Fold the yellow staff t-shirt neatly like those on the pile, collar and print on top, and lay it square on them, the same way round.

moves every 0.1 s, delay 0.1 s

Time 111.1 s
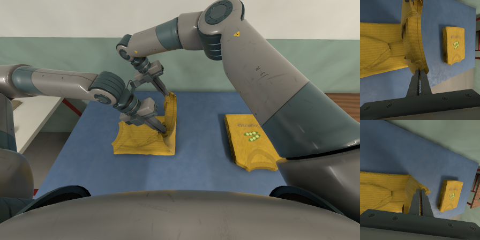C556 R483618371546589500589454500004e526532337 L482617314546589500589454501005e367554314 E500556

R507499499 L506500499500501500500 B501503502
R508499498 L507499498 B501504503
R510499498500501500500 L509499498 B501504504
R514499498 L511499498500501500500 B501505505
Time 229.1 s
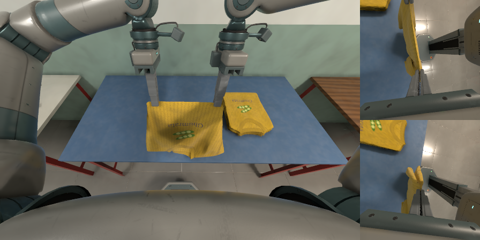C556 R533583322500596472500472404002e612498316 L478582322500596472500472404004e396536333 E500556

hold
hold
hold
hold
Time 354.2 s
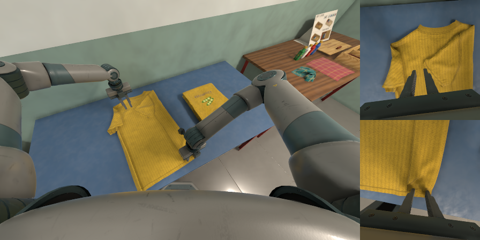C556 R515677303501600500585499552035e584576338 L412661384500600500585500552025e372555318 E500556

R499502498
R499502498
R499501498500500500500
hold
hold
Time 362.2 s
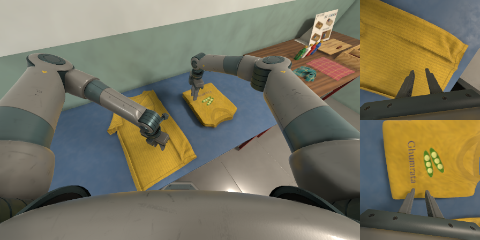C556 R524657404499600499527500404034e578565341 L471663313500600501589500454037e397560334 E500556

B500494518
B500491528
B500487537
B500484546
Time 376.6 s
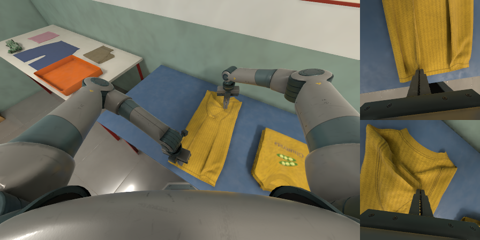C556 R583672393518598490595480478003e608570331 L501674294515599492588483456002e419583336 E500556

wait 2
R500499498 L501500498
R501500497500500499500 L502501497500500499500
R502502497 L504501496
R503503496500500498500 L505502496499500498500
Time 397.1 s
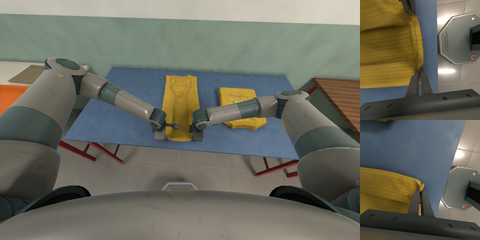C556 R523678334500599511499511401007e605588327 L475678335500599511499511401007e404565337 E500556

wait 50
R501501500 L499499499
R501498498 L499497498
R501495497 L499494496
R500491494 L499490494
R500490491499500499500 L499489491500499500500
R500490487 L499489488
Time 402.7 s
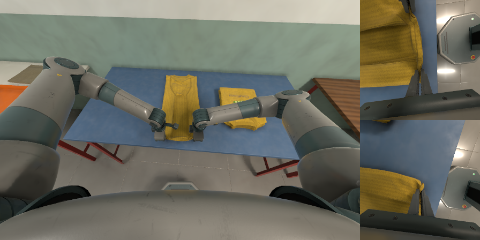C556 R523676333500599511499511401006e605588326 L474676333500599511499511401007e403564336 E500556

R500492484499500499490 L499491484
R500493481500500500500 L500493481
R500494478 L500494478
R500495476 L500495476
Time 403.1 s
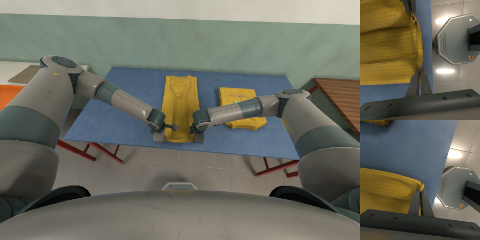C556 R523674329501599510499510401006e605587327 L474673329500599511500511401007e402563336 E500556

R500496475 L500496475499500500500
R500497475 L500497475
R499498475 L500498475
R499498476 L500498476e505507500
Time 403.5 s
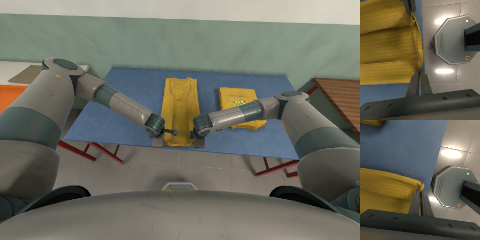C556 R523672322500599510499510401005e605589326 L474672322500599510500510401007e402565336 E500556

R499498477 L500498477e505505501
R499498479 L500498478
R500498481 L500499481
R500499484 L500499483
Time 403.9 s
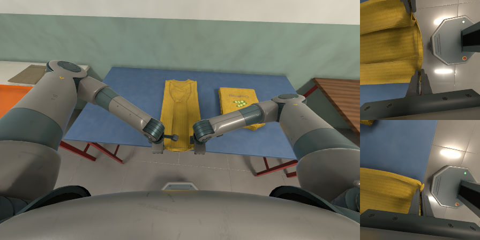C556 R523672314500599510499510401005e605592325 L474671315500599510500510401007e403567336 E500556

R500499487e497501501 L500499487
R500500490 L499499490
hold
R500499496 L500500496
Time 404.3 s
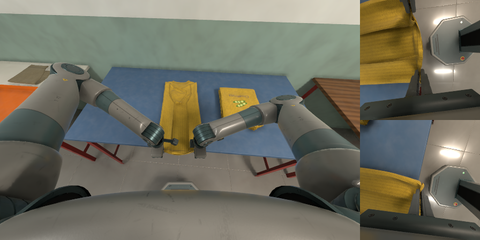C556 R523671310500599510499510401005e604593325 L474671310500599510500510400007e404569336 E500556

R500499498 L500500498
hold
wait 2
R500496501 L500495500
R500491502 L500491502
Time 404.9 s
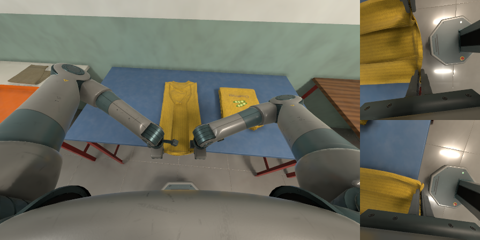C556 R523671309500599510499510401005e603593325 L474671310500600510500510400007e404569336 E500556

R500484505499500500500 L500484505
R500479508 L500480508499501500500
R500474512498500500500 L500474512
R500469515 L501469515498500500500
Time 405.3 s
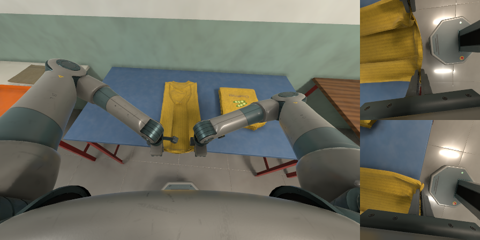C556 R523667312500600509499509400005e604590326 L474667312500600509499509400007e404565336 E500556

R500465519498500500500 L501465519498500500500
R500463521498500500500 L501463521498500500500e494458500
R500462524498500500500 L501462524498500500500
R500462526498500500500 L500462526498500500500
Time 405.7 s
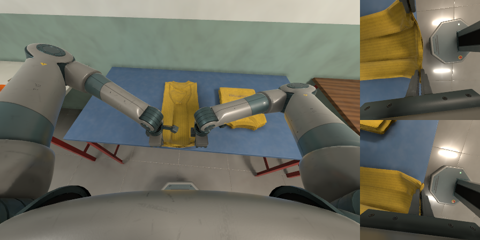C556 R523656318500600507499507400005e605582329 L474656318500600507499507400007e401554336 E500556

R500463528498500500500 L501463528498500500500
R500464529498500500500 L501464529498500500500
R500466530498500500500e503469505 L501466530498500500500
R500468531498500500500 L501467531497500500500
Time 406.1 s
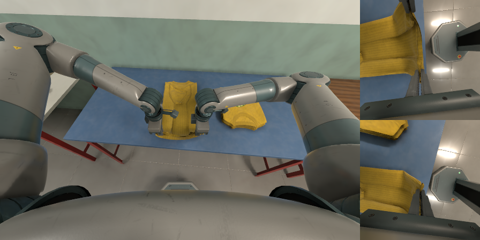C556 R523644327500600504499504400005e607572331 L475644327500600505499505400007e399542335 E500556

R500471531498500500500 L500470531
R500474531498500500500 L500474531498500500500
R500477528498500500500 L500478528
R500481524 L500482524499500500500
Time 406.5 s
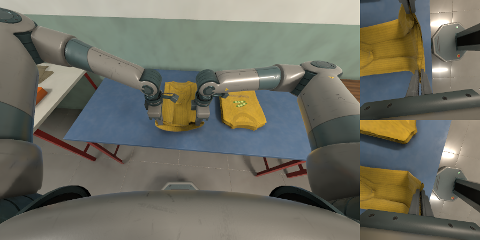C556 R523635337500600502499502400005e608564332 L475635338500600502499502400007e397534333 E500556

R500486519 L501486519499500500500
R500490514 L500489514
R500494508500500500500
L500496503
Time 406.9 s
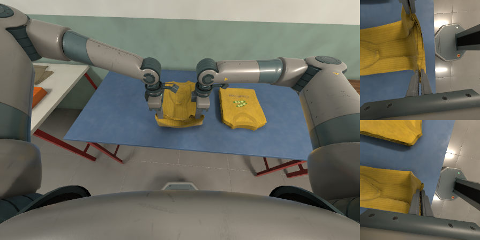C556 R523631344500600501499501400005e607560333 L475631344500600501499501400007e396531333 E500556

R500498500
hold
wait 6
B502500500
B507500500
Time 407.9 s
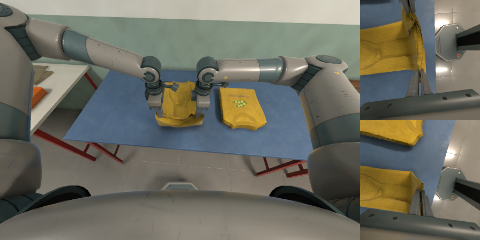C556 R523631344500600500499500400005e607560333 L475630345500600501499501400007e396531333 E500556

B514500499
R500500501499500500500 B522501499
L500501502499500500500 B530501499
B537501499
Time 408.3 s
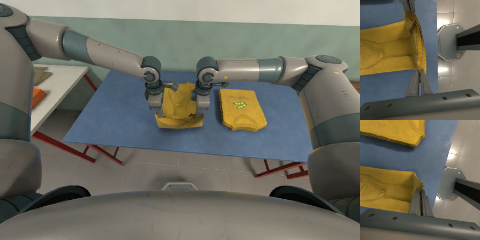C556 R523630345500600501499501400005e607560334 L475630345500600501499501400007e396531334 E500556

B542501499
L500499499 B545501498
B548501498
B551501498
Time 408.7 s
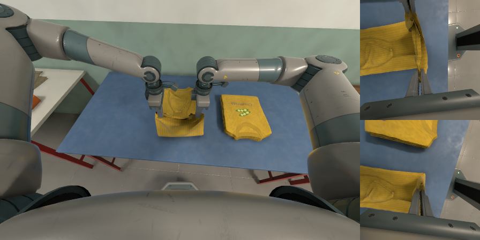C556 R523631345500600500499500400005e607560333 L475631345500600500499500400007e397531333 E500556

B552501498
B552501498
B550501499
B548501499
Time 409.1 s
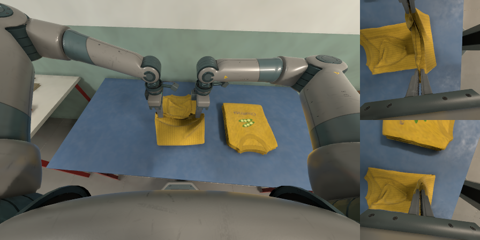C556 R523631345500600500499500400005e607560333 L475631345500600500499500400007e396531332 E500556

B544501498
B539501498
B533501499
B526500499
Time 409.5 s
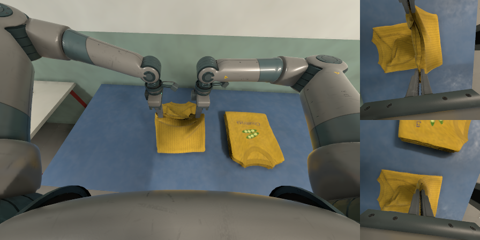C556 R523631344500600500499500400005e607560332 L475631344500600500499500400007e396531332 E500556

B519500499
B512500500
hold
hold
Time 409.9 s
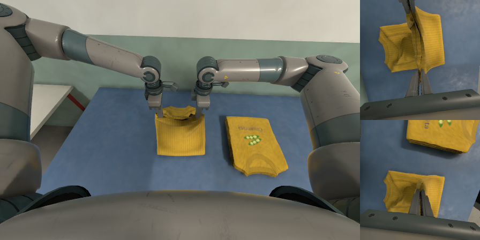C556 R523631344500600500499500400005e607559332 L475631344500600500499500400007e396531332 E500556

hold
hold
hold
hold
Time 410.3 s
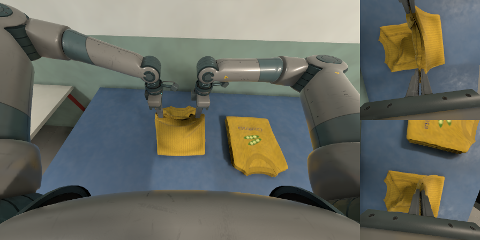C556 R523630345500600500499500400005e607560333 L475630345500600500499500400007e396531333 E500556

hold
hold
hold
hold
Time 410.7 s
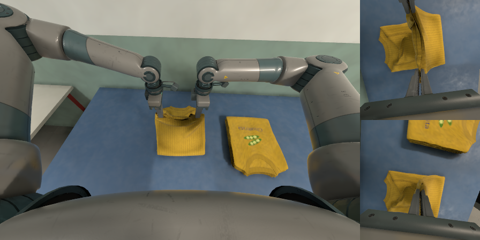C556 R523631344500600500499500400005e607560333 L475631345500600500499500400007e396531332 E500556

hold
hold
R500501502 L500501502
R500503505 L500503505
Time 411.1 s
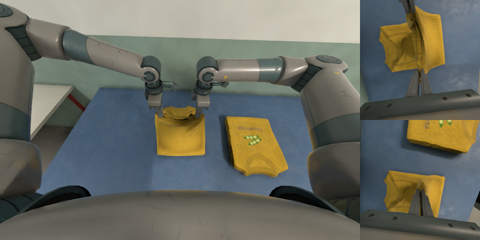C556 R523631345500600500499500400005e607560333 L475631345500600500499500400007e396531333 E500556

R500506509499500500500 L500506509499500500500
R500509514498499500500 L499509513498500500500
R500513518 L499513517498499500500
R500516522498499500500 L499516521498499500500
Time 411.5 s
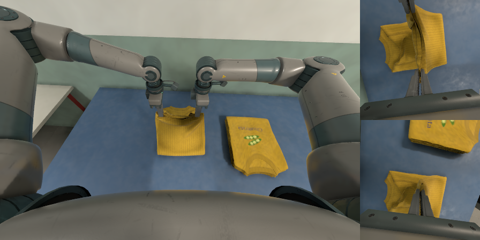C556 R523633348500600498500498400005e607561333 L475633348500600499499499400007e397533333 E500556

R500519524498499500500 L500520524497499500500
R500521526497499500500 L500522525497499500500
R500523527497499500500 L500523526497499500500
R500523527497499500500 L499523526497499500500
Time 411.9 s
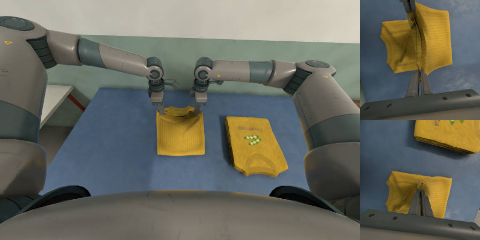C556 R523639356500600495501495400005e604564334 L475640356500600495500495400006e399538335 E500556

R500524525497500500500 L499524525497499500500e512520506
R500524524497500500500 L499524525497500500500e516520507
R500525524497500500500 L500525524497500500500
R500526523497500500500 L500526524497500500500
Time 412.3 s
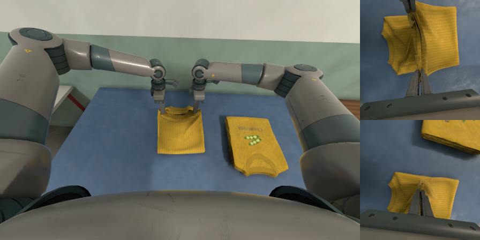C556 R523647365500600491501491400005e600568335 L474647364500600491501491400006e403545337 E500556

R500527523497500500500 L500527522497500500500
R500527522497500500500 L500527522497500500500
R500528521496500500500 L499528521496500500500
R500528520496500500500 L500528520496500499500
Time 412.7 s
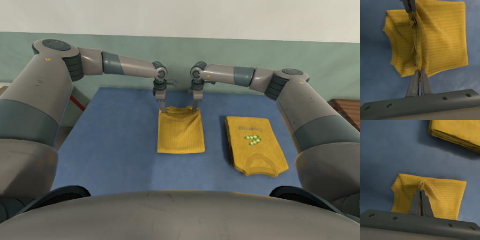C556 R523656372500599486501486401005e594573336 L474656372500599486501486401006e408552338 E500556

R500527518497500500500 L499527518497500499500
R500526516497500500500 L500526516497500500500e522525502
R500523513497500500500 L499523513498500500500e522522503
R500520511 L500520511498500500500e523519503
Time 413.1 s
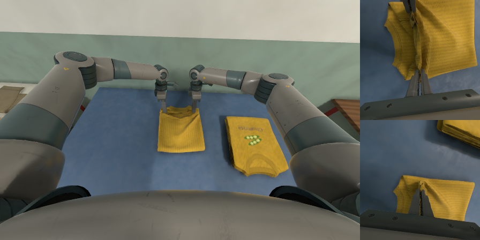C556 R523665378500598481501481402005e587578337 L474665378500598481501481402006e414561339 E500556

R500516508499500500500 L500516508498500500500e518517501
R500512506499500500500 L500511506
L500507503
hold
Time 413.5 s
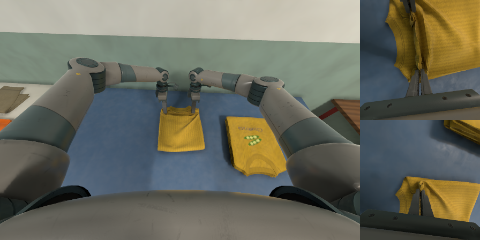C556 R523671381500598479501479402005e582581337 L474671381500598479501479402006e419566340 E500556

hold
hold
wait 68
R500500500 L500499500
R500500501 L500500501499500500500
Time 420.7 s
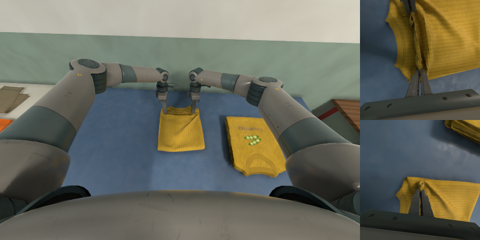C556 R523671382500598479501479402005e581582337 L474672381500598479501479402006e420567340 E500556

R500501503499500500500 L500501503
R500502504498499500500 L500502504498500500500
R500503505 L500502505
R500503505498499499500 L500502505498500500500
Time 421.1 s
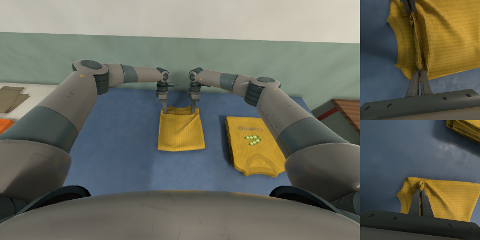C556 R523672383500597478501478403005e579582337 L474672383500597478501478403006e422568340 E500556

R500502505 L499502504
R500501504 L499501503
L500500502
R500500500500500500500
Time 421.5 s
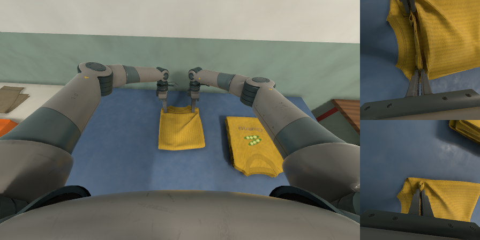C556 R523673385501597476501476403005e575583338 L474673384501597476501476403007e424570340 E500556

hold
hold
hold
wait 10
R500499499500500500513 L500499499500500500512
